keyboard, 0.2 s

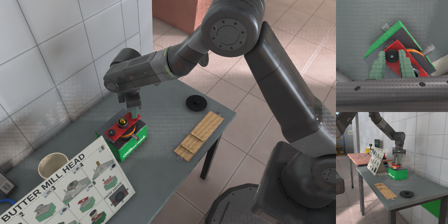R -104 723 573, 0 100 0, 28 0 -96, 23. Base. Camera 868, 2 78 62, 100 -3 0

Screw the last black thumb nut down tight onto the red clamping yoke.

> e6 x23
